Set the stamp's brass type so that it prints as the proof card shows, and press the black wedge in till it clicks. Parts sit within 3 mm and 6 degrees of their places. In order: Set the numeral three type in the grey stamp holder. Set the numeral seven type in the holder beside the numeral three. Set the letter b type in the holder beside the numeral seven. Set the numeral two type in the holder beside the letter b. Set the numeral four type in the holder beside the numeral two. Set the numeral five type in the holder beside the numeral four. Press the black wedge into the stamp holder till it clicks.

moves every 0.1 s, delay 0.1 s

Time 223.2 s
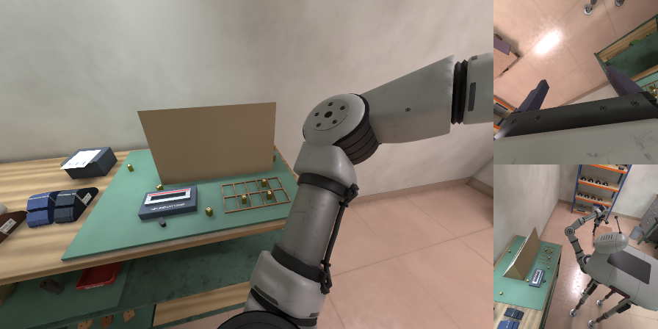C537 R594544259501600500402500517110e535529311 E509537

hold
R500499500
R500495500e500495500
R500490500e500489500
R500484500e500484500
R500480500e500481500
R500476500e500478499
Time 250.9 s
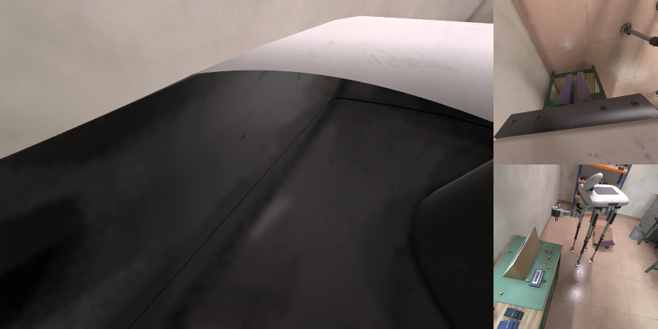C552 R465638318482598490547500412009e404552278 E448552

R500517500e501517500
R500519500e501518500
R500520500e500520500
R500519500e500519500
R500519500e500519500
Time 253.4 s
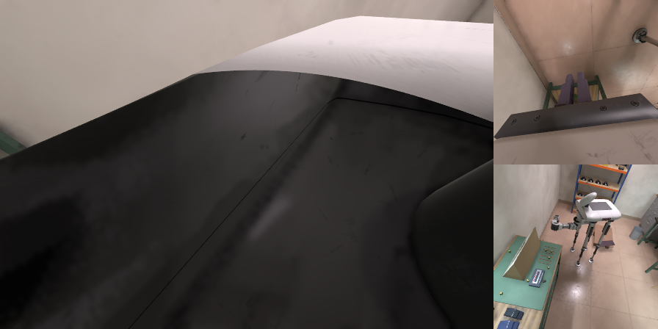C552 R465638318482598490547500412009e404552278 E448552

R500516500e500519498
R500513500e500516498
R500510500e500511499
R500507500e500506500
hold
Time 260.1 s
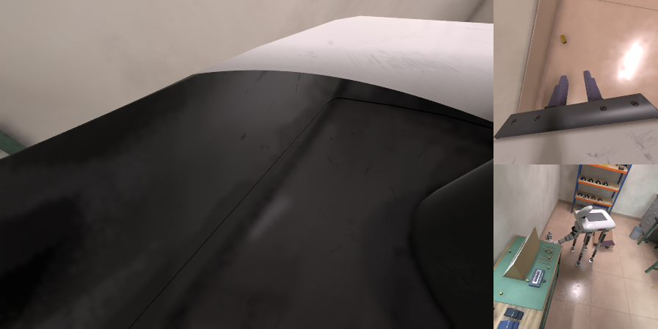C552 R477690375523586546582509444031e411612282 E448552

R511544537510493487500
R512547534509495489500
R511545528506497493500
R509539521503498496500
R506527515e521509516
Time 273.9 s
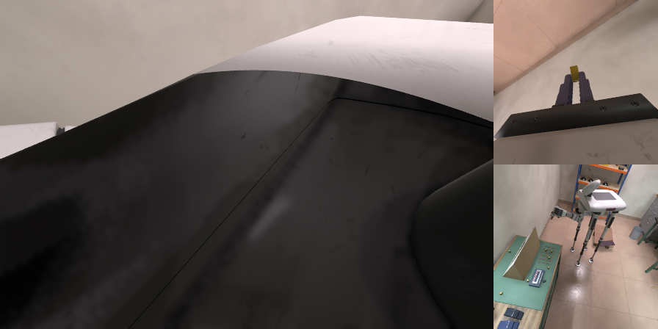C552 R473629346497591540400500493013e410533274 E448552

R500480500e500479500
R500479500e500478500
R500478500e500478500
R500478500e500479500
R500479500e500479500
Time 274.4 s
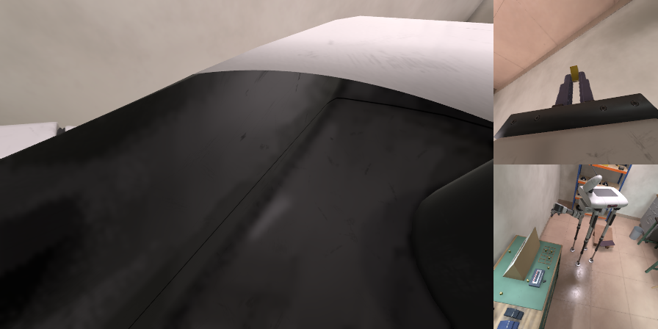C552 R473629346497591540400500493013e410533274 E448552

R500481500e499480501
R500484500e499482503
R500487500e499486502
R500491500e500490501
R500494500e500494500
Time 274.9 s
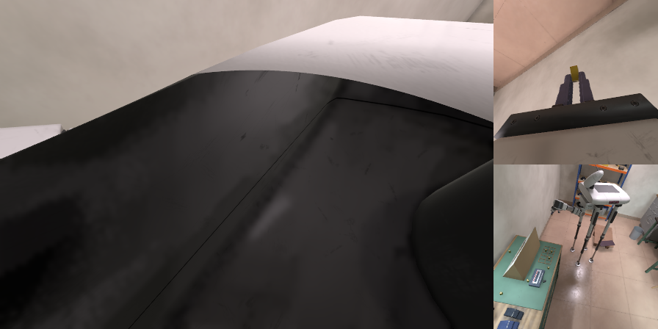C552 R473631346497591540400500493013e410535275 E448552

hold
hold
hold
hold
R500495500e500495499
R500488500e500488499
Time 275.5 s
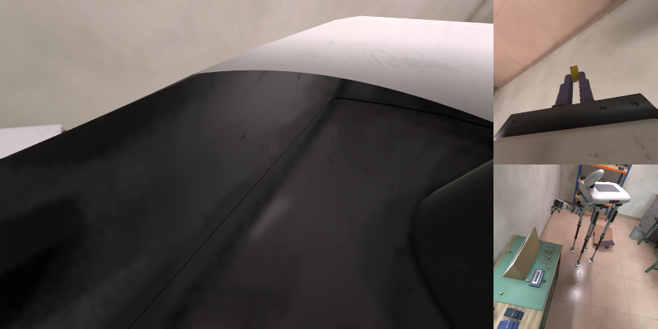C552 R473631346497591540400500493013e410535275 E448552

R500480500e500480499
R500474500e500476498
R500473500e500474497
R500476500e500476498
R500478500e500478499
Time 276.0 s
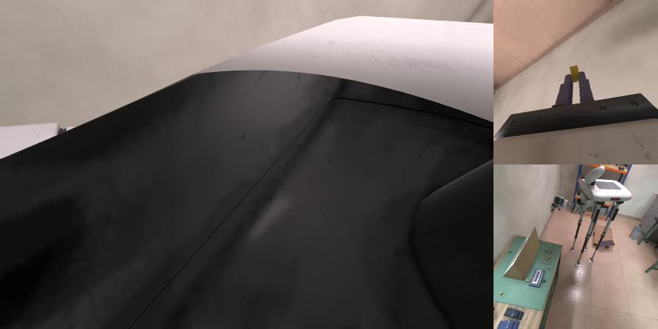C552 R473629346497591540400500493013e410533274 E448552

R500479500e500479500
R500479500e500479500
R500479500e500479500
R500480500e500480500
R500480500e500480500
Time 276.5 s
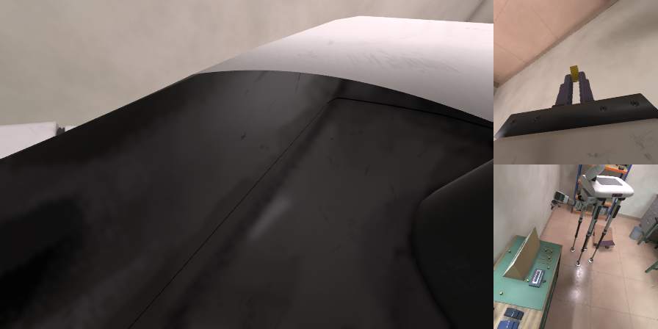C552 R473629346497591540400500493013e410533274 E448552

R500480500e499480500
R500479500e499479500
R500482500e499481502
R500488500e499486503
Re499493502
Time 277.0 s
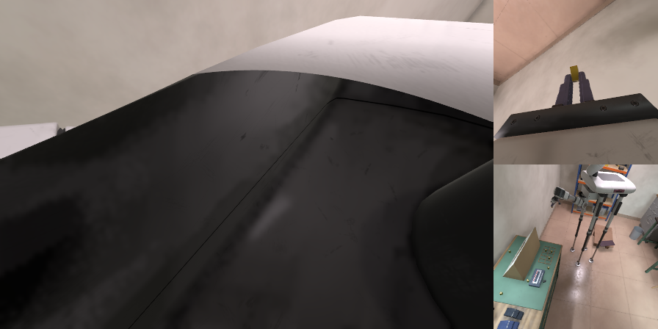C552 R473630346497591540400500493013e410535275 E448552

hold
hold
hold
hold
E504499
E523495
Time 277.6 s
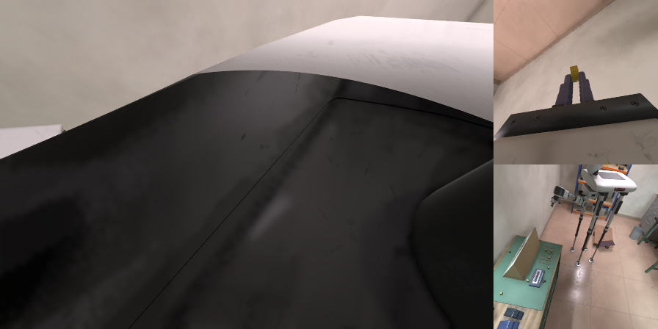C552 R473631346497591540400500493013e410536275 E448552

E555489
E590482
E616477
E627475
E618476
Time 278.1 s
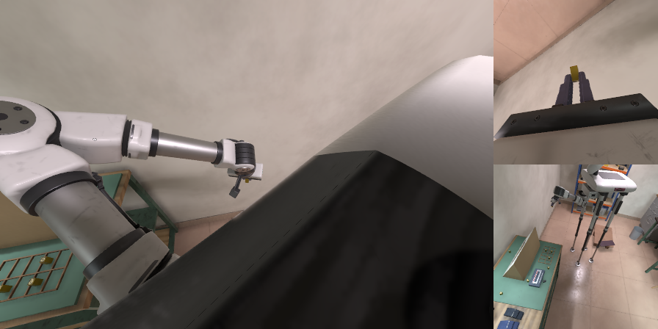C548 R514632347511591539404500529013e431537302 E469548

E592481
E556488
hold
hold
hold
